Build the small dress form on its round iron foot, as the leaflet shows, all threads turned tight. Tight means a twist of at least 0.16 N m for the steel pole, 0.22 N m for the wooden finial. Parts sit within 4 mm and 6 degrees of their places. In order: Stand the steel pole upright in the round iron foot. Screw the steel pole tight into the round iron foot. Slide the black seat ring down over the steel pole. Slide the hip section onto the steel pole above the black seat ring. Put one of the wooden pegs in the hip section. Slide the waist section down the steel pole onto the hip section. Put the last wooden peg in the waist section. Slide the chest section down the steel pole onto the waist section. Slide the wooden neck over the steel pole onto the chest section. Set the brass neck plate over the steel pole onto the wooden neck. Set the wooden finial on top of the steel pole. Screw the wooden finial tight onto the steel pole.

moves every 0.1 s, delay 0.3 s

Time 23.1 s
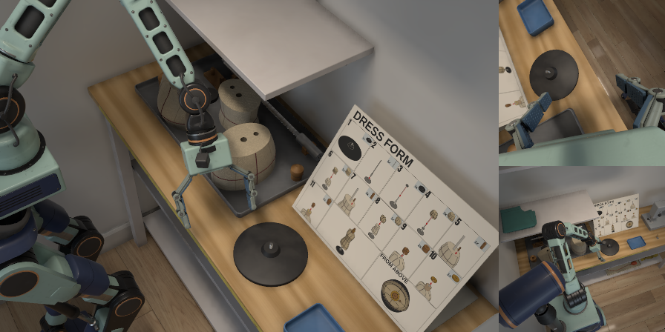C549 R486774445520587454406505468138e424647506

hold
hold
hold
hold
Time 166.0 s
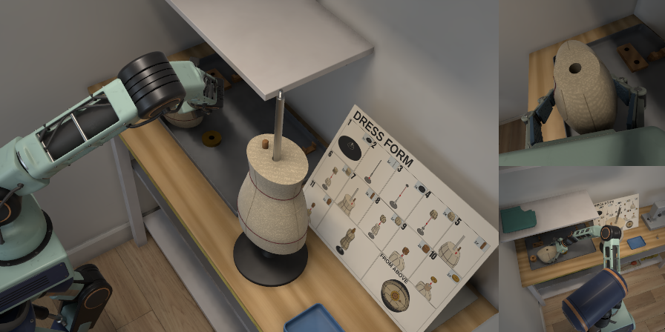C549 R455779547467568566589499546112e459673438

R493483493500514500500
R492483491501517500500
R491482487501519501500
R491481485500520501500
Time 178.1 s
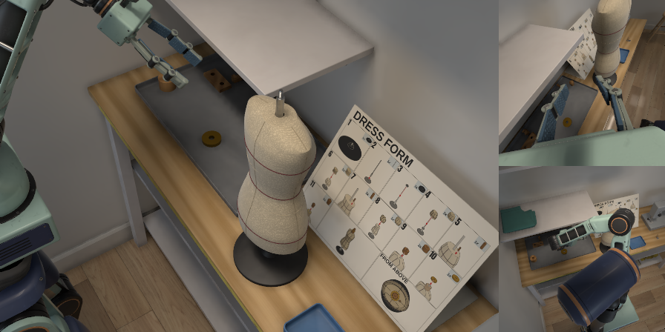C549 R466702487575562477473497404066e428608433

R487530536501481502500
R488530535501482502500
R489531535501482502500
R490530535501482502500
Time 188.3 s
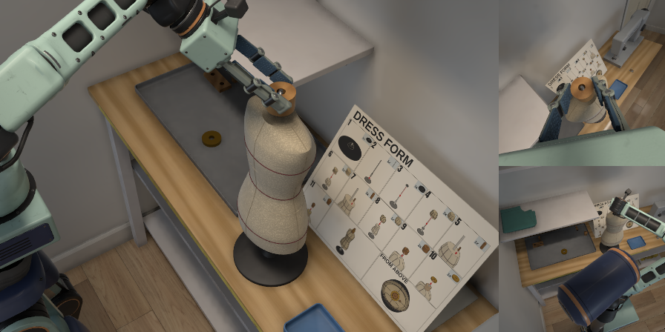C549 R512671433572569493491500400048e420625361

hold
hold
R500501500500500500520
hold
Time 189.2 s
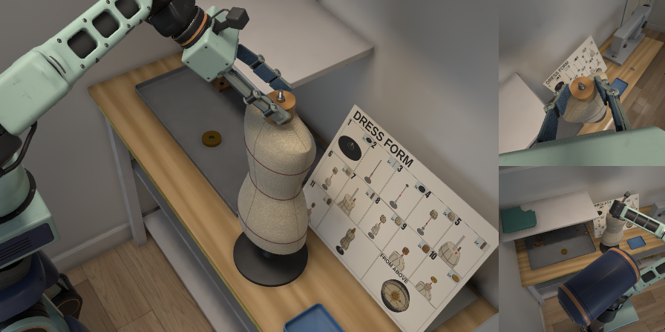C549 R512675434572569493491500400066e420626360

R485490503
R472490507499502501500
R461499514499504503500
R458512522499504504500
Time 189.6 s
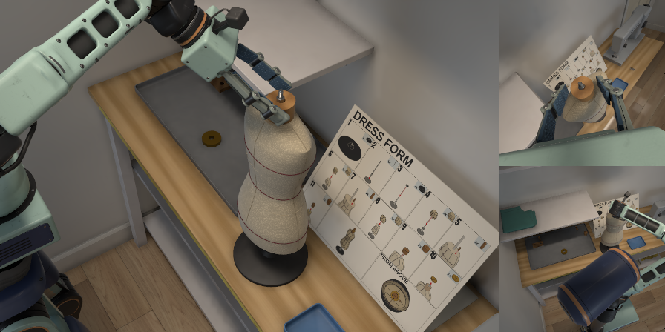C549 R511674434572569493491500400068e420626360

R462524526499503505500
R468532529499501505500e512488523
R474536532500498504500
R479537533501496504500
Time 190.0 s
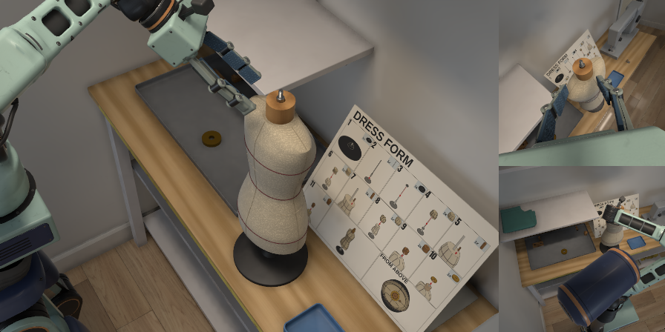C549 R496674439570571490487499401068e416621364

R482538534501495503500
R485540535501493503500
R487540535501492502500
R489540534501491501500e522500533
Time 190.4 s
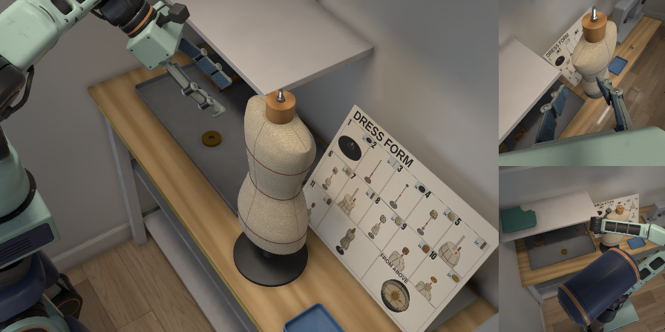C549 R484689453566575490489497401068e422616375

R491541534501491501500e527505534
R493542534502491501500e531510535
R494543534502491500500e534517536
R494543534501491500500e537524537
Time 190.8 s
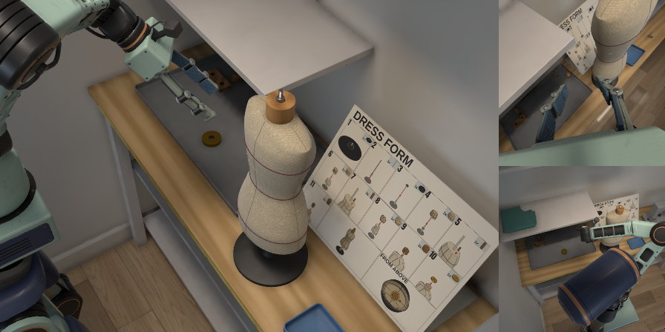C549 R479706468565576498499497400068e430613391

R495544534501491500500e538531537
R496544533501491499500e536535536
R496544532501491498500e533539536
R496544533501491498500e529542536
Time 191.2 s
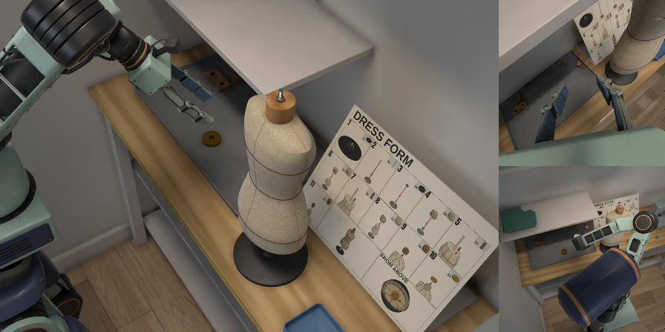C549 R476725482565575507512499401068e444620409

R496544533501492498500e525543535
R496545532501492498500
R496545531501492498500
R496544530502492498500
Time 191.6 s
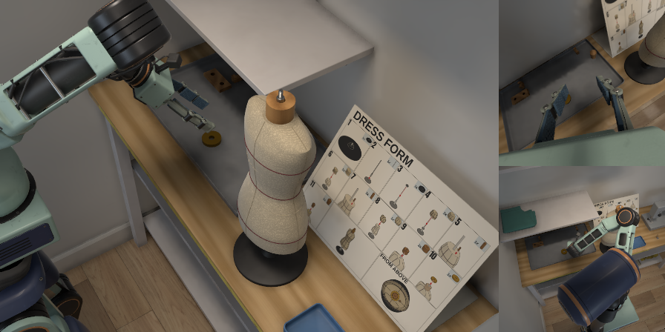C549 R474744497566574516524499403068e458636426

R496542530502492498500
R497536525502493498500
R497526517501495499500
R498516510501497499500
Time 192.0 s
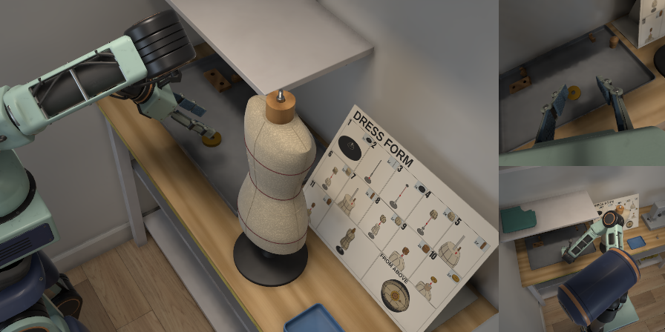C549 R473763510566571524535499406068e465655441

R499507505
hold
hold
R500501500
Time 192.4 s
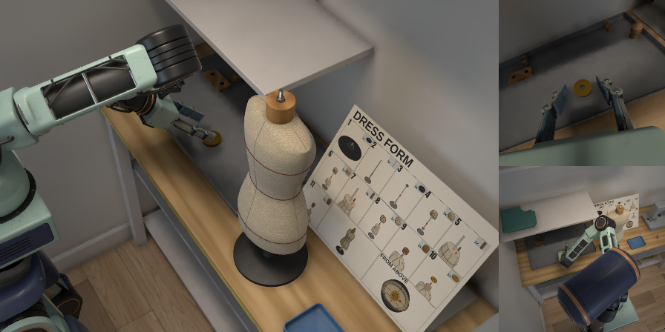C549 R471775519566569530542500409068e466666449

hold
hold
hold
R504508502
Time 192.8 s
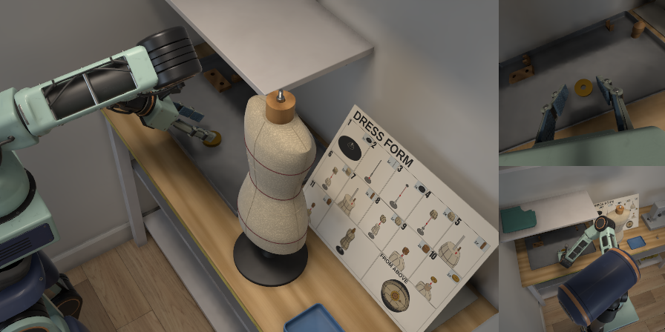C549 R471776519566569531542500409068e466667449

R507516504
R508519505
R507518504
R506515503
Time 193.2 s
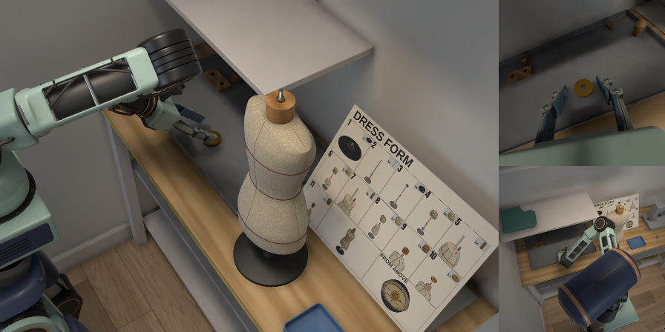C549 R472778520566569530542500409068e466668449

R503510502
R501505501
R501502500
hold
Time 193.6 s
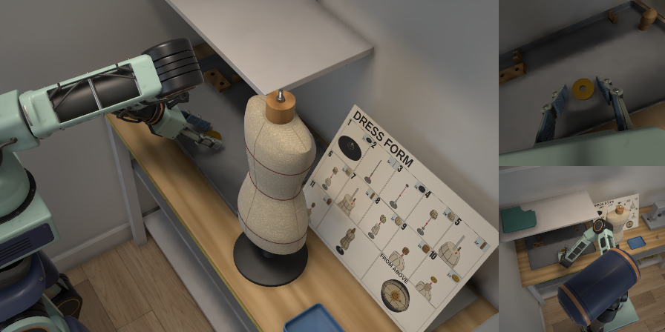C549 R475785521566569531542500409068e466674451

R500500499500500500460
R500500500500500500460
R500500500500500500460
R500500500500500500460
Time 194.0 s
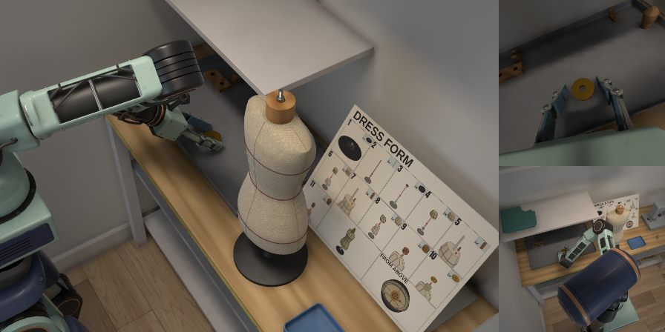C549 R476786522566569531542500409068e466675451

R500500500500500500460
R500500500500500500490
R500499500500500500490
R500494500500500500490
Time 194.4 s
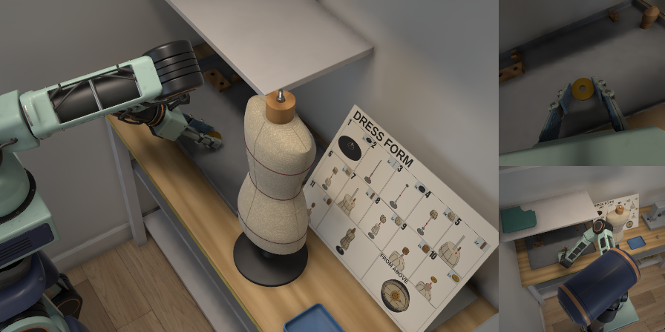C549 R476786522566569531542500409047e466675451

R500489500
R500491500
R500496500
hold
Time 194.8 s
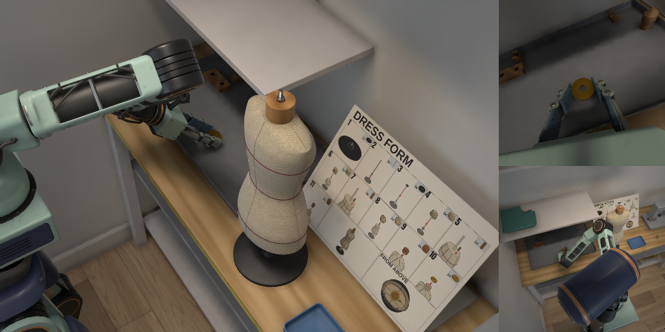C549 R476785522566569531542500409047e466675451

hold
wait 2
R499489496500502500500
R499477490500504501500
R500466482499507502500
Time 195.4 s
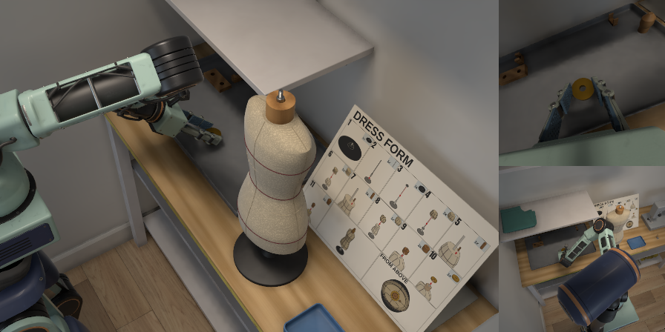C549 R476783521566569531542500409047e466673451

R500460476499509503500e499467478
R499456473499510503500
R499456470499511502500
R498457470499511502500
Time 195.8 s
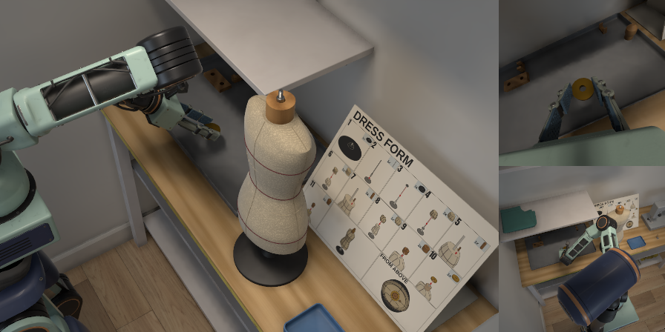C549 R475772516566571525536500407047e466665447

R498457470498510502500
R499457470498509502500e485463472
R500457470499509502500e482464469
R501457470499509501500e479464469
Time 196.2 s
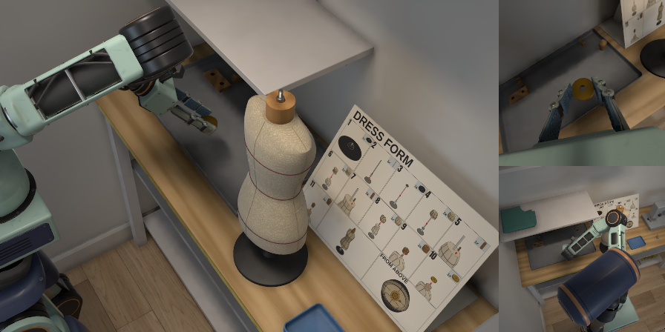C549 R474753503566574515521501402047e463648436

R501456471499509501500e475464469
R502455472499508500500e471466467
R505455472499507499500e469469466
R507455473499506499500e468473466
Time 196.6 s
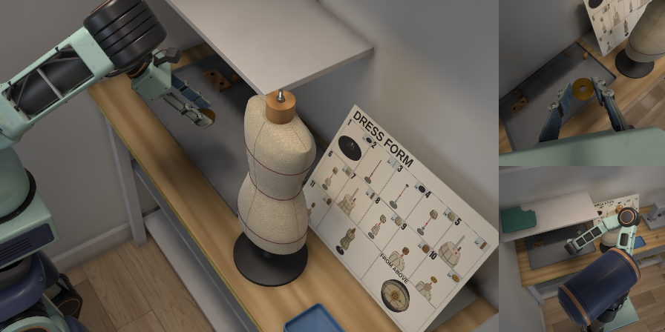C549 R474735490565576505508499400047e456632422

R508455474499505498500e468477467
R510455475499505497500e469483468
R513455476499505496500e472488469
R515454477499504496500e476493469
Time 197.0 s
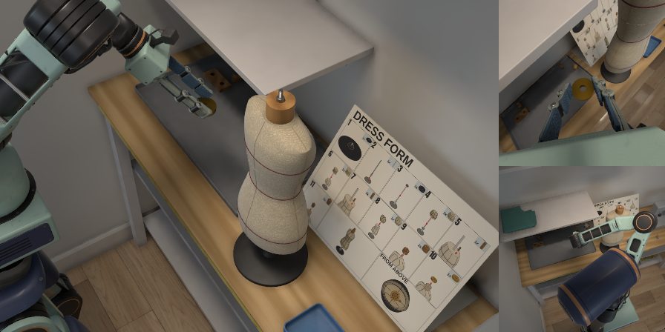C549 R476715478566575498499499400047e443618406

R516454477500503495500e480498470
R517454477500503495500e483501471
R518456478499502495500e486503475
R520457479499502495500e488504478
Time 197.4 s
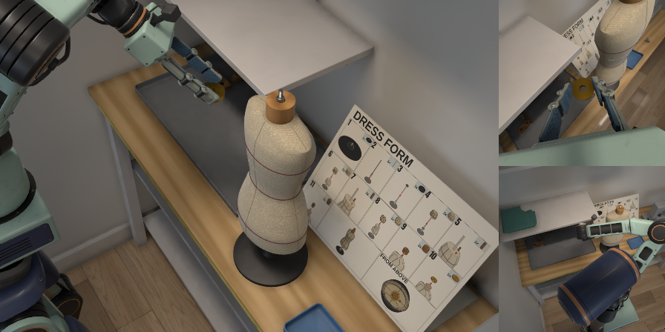C549 R481695468569572494493498400047e431613392

R522457478500502494500
R523458477500502495500
R524461476500502496500
R527465474500502498500
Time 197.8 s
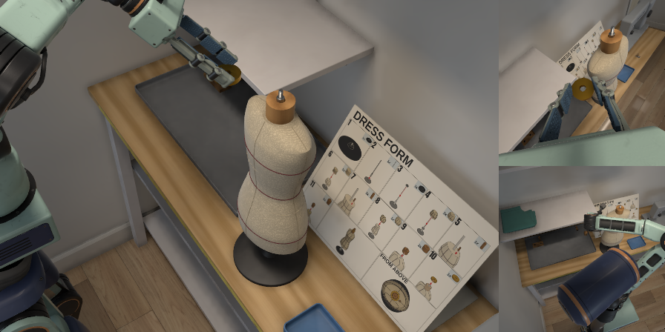C549 R489676458573568492490498400047e425615379

R529470470500502500500
R529484467501503502500
R528496467501503503500
R520506476501502502500
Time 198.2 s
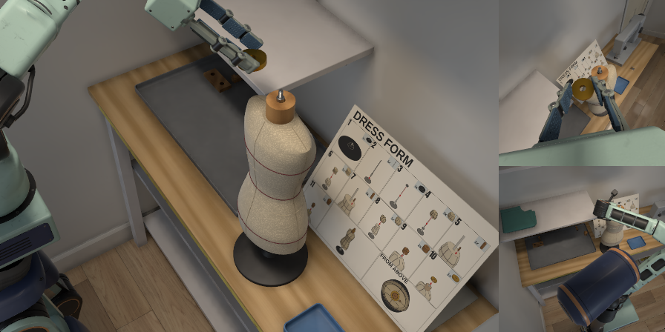C549 R501660447575565490488499401047e421618371

R510510486500501501500
R503507493
R501503497
R500501499
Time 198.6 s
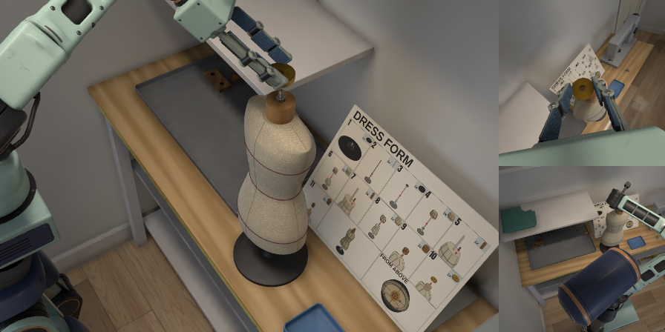C549 R511659435572569489485500401047e422623365

hold
hold
hold
R500505500
R499510500
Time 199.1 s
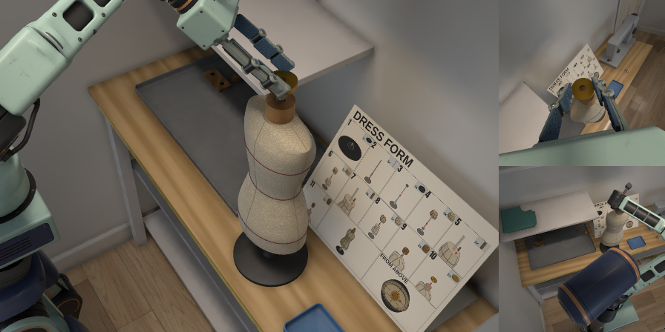C549 R512661434572569488484499401047e421623364

R500513500
R500514500
R499514501e504506497
R499511500
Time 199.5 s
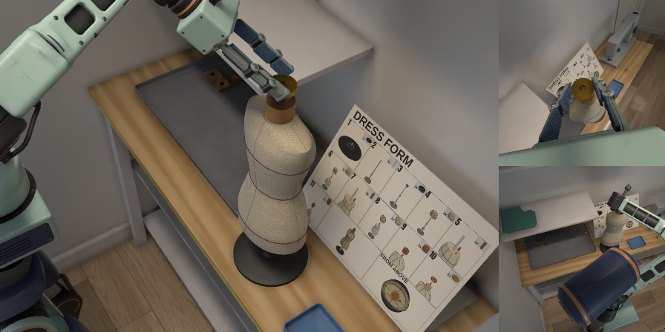C549 R512664434572569488484499401047e422624364

R500506500
hold
hold
hold
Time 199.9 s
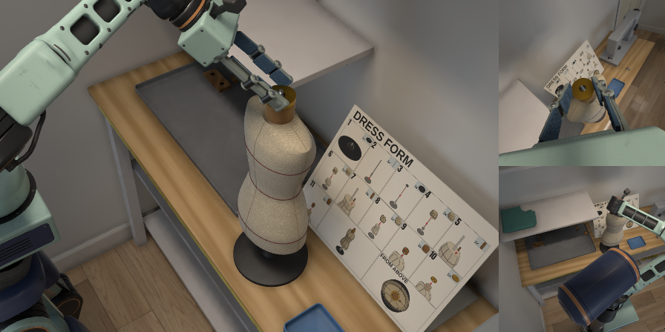C549 R512669434572569488484499401047e423626363

R500500500500500500523
hold
hold
hold
hold
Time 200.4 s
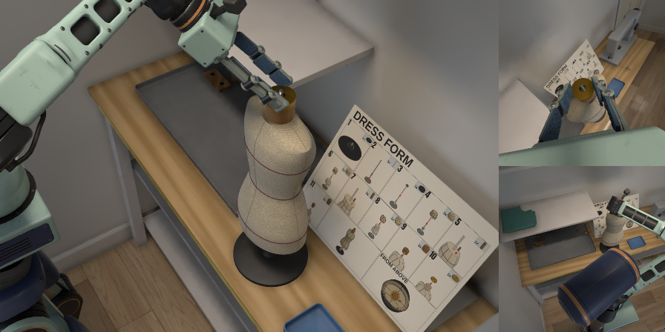C549 R512669434572569488484499401047e423626363

hold
R495497501
R485491504500501500500
R474491510500502500500
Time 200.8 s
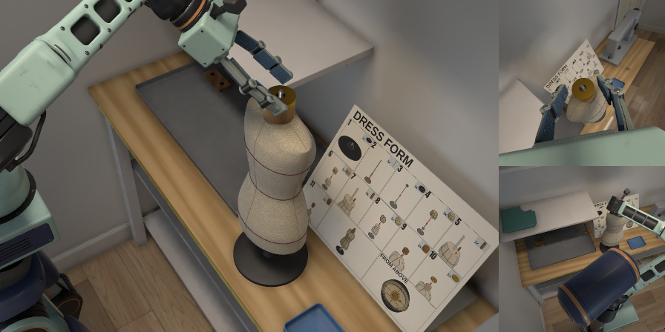C549 R512669434572569488484499401070e423626363

R464499518500504501500
R461513524500506502492
R465525526500506502500
R471534526500506502477
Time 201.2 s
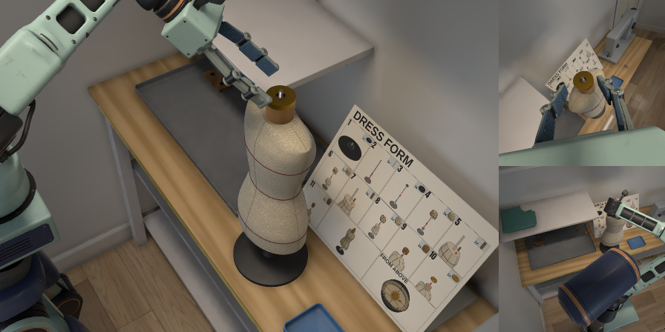C549 R503667437571569487482500402070e421624364

R476540525500505501500
R482543525499504500500
R488546523499503499500e513486545
R495547522499502498500e518491545
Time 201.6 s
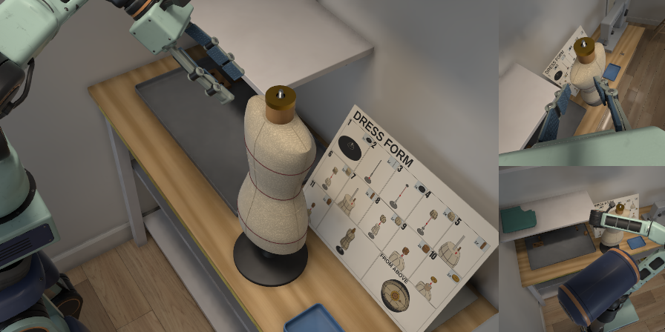C549 R489678448569570481473499404051e421616374

R501548521500500498500e524500545
R506548520500499498500e532511541
R510549519500499497500e541522537
R513549518501499496500e545531533
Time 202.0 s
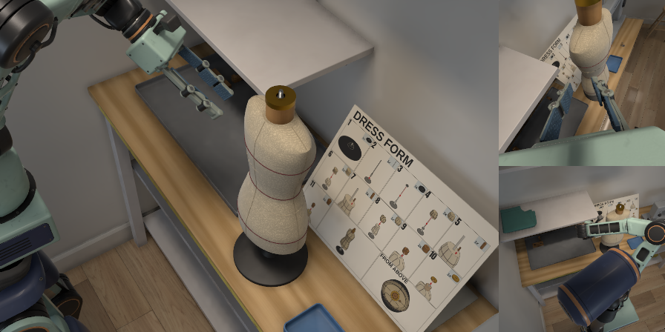C549 R485698457570567476469498405046e426609395

R516548518501498496500e544537531
R518546517500498496500e540540528
R520547518500498496500e536543527
R522546518501499497500e530544525
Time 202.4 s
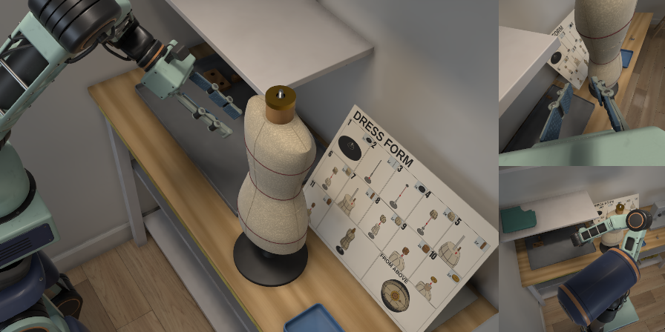C549 R490719466575562476469500405046e443618413

R523544518501499497500e525543524
R525543518500500497500e522543522
R526542520500501498500
R528541520
